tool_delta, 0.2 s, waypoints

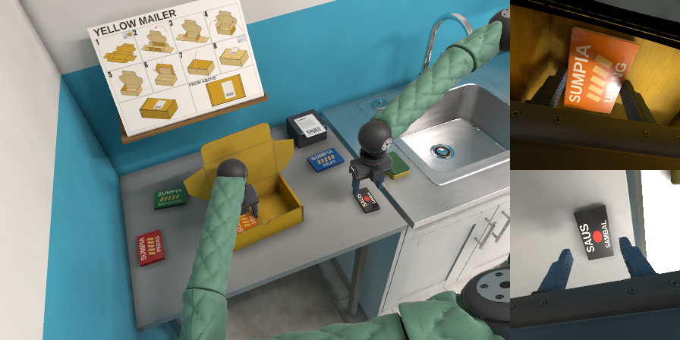R 242 890 752, 0 100 0, 96 0 26, 66. L -149 936 701, 0 100 0, 92 0 40, 73. Base. Camera 956, -8 71 70, 99 12 0

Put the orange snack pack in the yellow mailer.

R500500500500500500500 L500500501500500500511 B500500500
